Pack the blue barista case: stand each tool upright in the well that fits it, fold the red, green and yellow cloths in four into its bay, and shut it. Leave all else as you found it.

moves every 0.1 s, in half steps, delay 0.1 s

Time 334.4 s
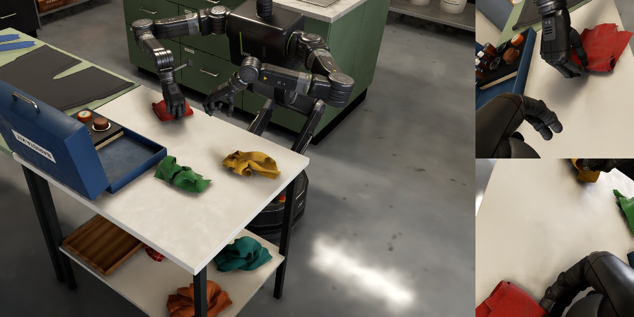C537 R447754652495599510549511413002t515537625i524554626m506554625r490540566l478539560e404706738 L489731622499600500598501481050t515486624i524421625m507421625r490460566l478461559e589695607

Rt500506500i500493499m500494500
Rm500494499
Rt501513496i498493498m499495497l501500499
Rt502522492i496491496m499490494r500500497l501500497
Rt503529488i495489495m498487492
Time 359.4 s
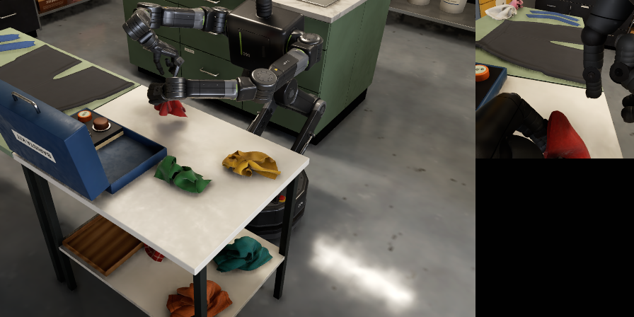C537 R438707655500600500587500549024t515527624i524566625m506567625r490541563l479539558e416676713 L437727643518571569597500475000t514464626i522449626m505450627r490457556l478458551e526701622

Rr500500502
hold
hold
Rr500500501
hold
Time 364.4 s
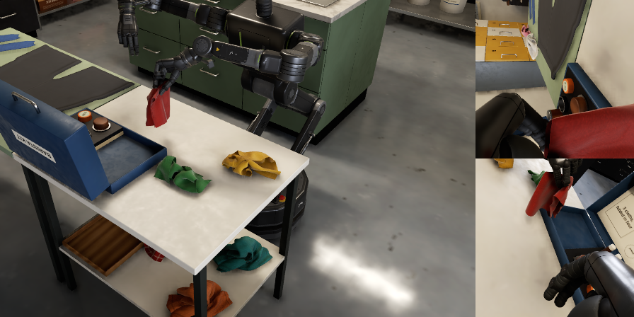C537 R401706694500600500516500401026t515526624i524567626m506568625r490540566l479539559e410686787 L435708621458571443581500441000t514464626i522449626m507451627r490457556l478458551e549677612

hold
L504498499
hold
hold
hold
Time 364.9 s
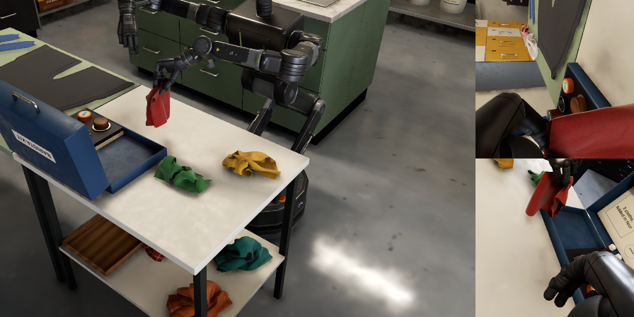C537 R401706694500600500516500401026t515526624i524567626m506568625r490540566l479539559e410686787 L436708621458571443581500441000t514464626i522449626m507451627r490457556l478458551e549677612

hold
hold
hold
hold
hold
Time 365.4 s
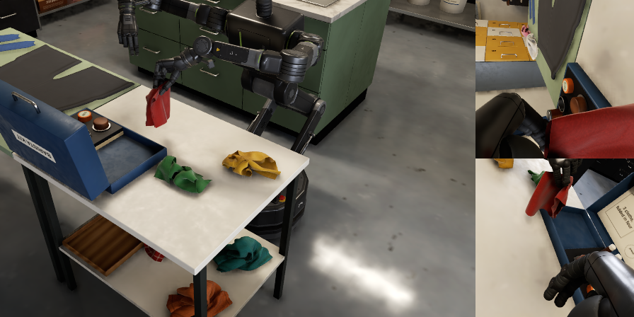C537 R401706694500600500516500401026t515526624i524567626m506568625r490540566l479539559e410686787 L436708621458571443581500441000t514464626i522449626m507451627r490457556l478458551e549677612

hold
hold
hold
hold
hold
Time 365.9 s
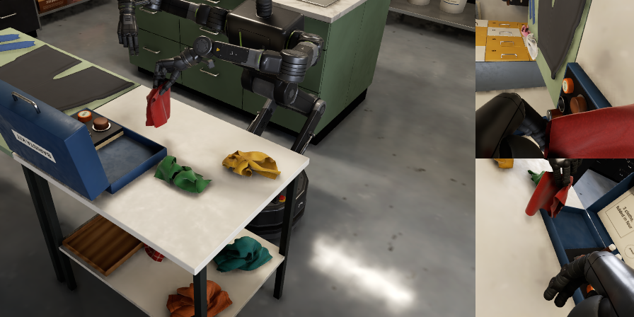C537 R401706694500600500516500401026t515526624i524567626m506568625r490540566l479539559e410686787 L436708621458571443581500441000t514464626i522449626m507451627r490457556l478458551e549677612

hold
hold
hold
hold
hold
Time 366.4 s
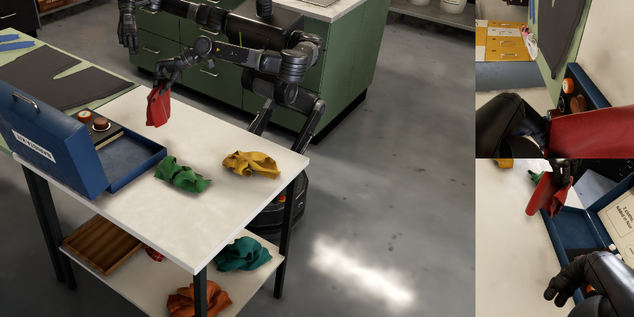C537 R401706694500600500516500401026t515526624i524567626m506568625r490540566l479539559e410686787 L436708621458571443581500441000t514464626i522449626m507451627r490457556l478458551e549677612

hold
hold
hold
hold
hold
B507496500
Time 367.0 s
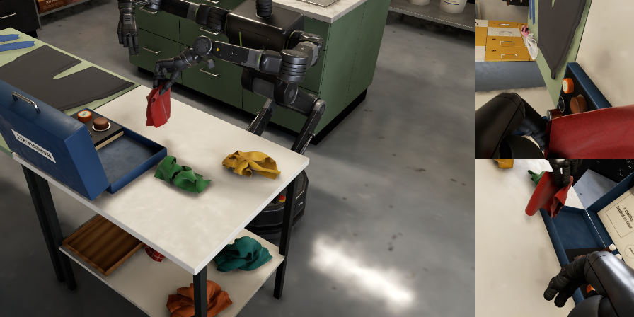C537 R401706694500600500516500401026t515526624i524567626m506568625r490540566l479539559e410686787 L436708621458571443581500441000t514464626i522449626m507451627r490457556l478458551e549677612

B519490500
R499500498 B532483500
B538480500
B534482500
B521488500
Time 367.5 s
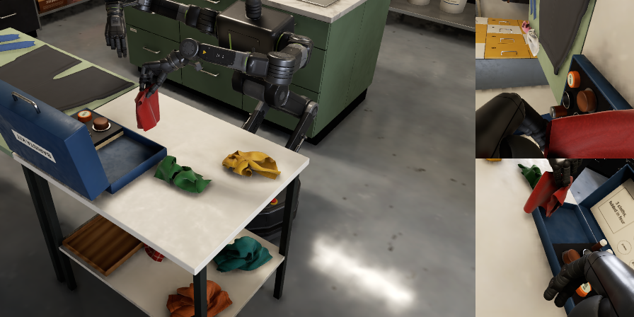C537 R388706687500600500516500401026t515526624i524567626m506568625r490540566l479539559e399686781 L422709614459571443581500441000t514464626i522449626m507451627r490457556l478458551e538677607

hold
L520484510
hold
hold
hold
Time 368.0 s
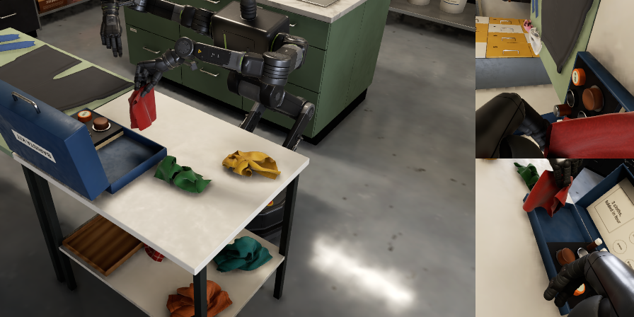C537 R387704687499600500516500401026t515526624i524567626m506568625r490540566l479539559e393686779 L421707614458570443581500441000t514464626i522449626m507451627r490457556l478458551e533676604

hold
hold
hold
hold
hold
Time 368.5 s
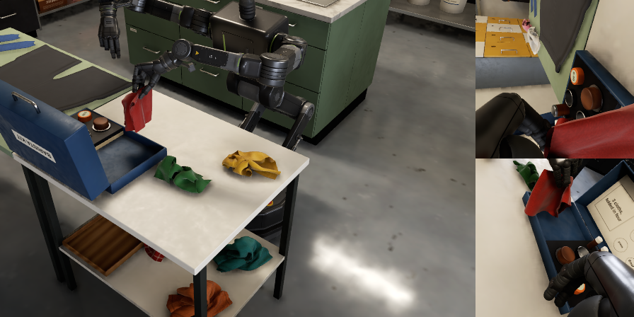C537 R385705686500600500516500401026t515526624i524567626m506568625r490540566l479539559e393686779 L419708613458571443581500441000t514464626i522449626m507451627r490457556l478458551e532677605

hold
hold
hold
hold
hold
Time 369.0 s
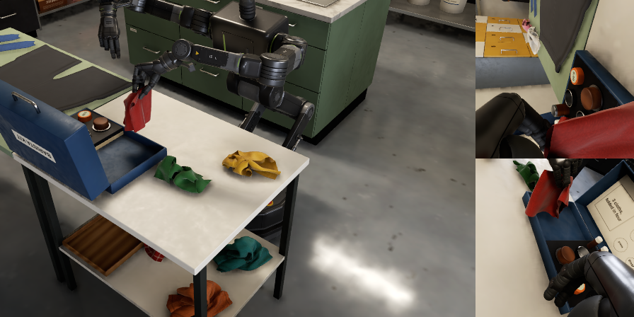C537 R385706686500600500516500401026t515526624i524567626m506568625r490540566l479539559e393686779 L419708613458571443581500441000t514464626i522449626m507451627r490457556l478458551e532677605

hold
hold
hold
hold
hold
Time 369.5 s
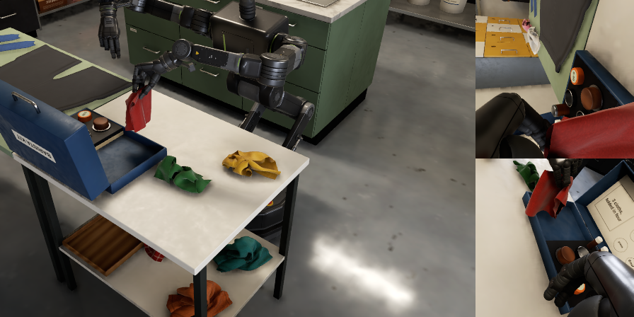C537 R385706686500600500516500401026t515526624i524567626m506568625r490540566l479539559e393686779 L419708613458571443581500441000t514464626i522449626m507451627r490457556l478458551e532677605

hold
hold
hold
hold
hold
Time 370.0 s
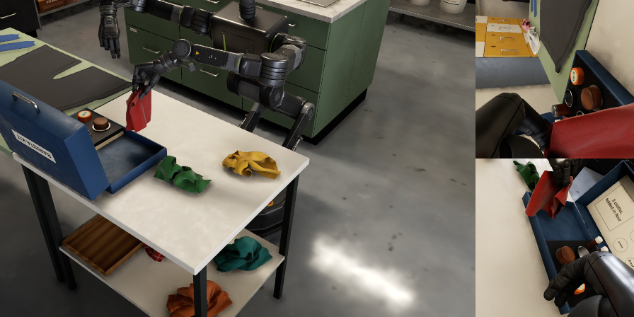C537 R385706686500600500516500401026t515526624i524567626m506568625r490540566l479539559e393686779 L419708613458571443581500441000t514464626i522449626m507451627r490457556l478458551e532677605

hold
hold
hold
hold
hold
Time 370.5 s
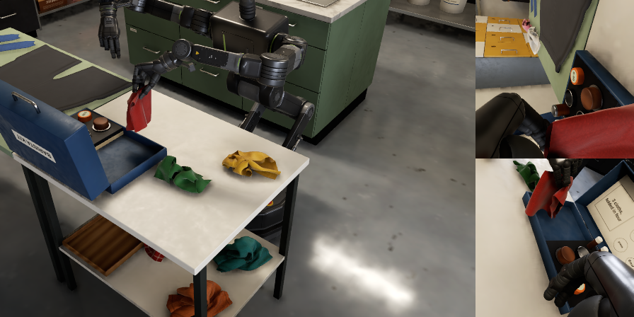C537 R385706686500600500516500401026t515526624i524567626m506568625r490540566l479539559e393686779 L419708613458571443581500441000t514464626i522449626m507451627r490457556l478458551e532677605

hold
hold
hold
hold
hold
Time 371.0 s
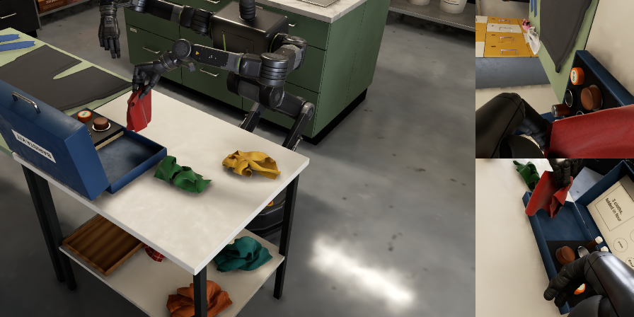C537 R385706686500600500516500401026t515526624i524567626m506568625r490540566l479539559e393686779 L419708613458571443581500441000t514464626i522449626m507451627r490457556l478458551e532677605

hold
hold
hold
hold
hold
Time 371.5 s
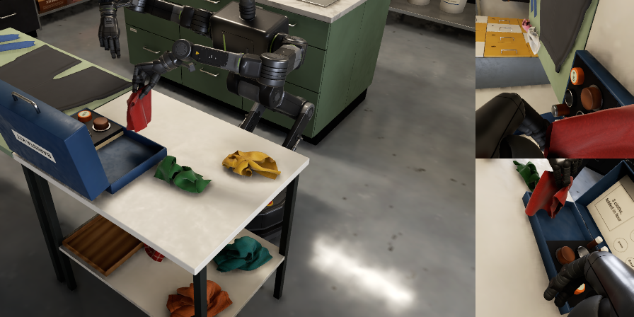C537 R385706686500600500516500401026t515526624i524567626m506568625r490540566l479539559e393686779 L419708613458571443581500441000t514464626i522449626m507451627r490457556l478458551e532677605

hold
hold
hold
hold
L491500495
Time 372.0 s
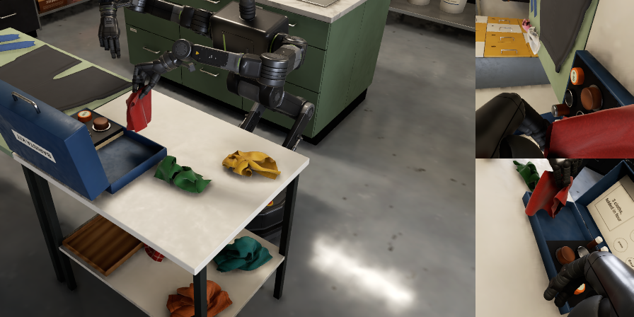C537 R385706686500600500516500401026t515526624i524567626m506568625r490540566l479539559e393686779 L419708613458571443581500441000t514464626i522449626m507451627r490457556l478458551e532677605

L477506487
L460512480
L450514473
L444516471
L444514471
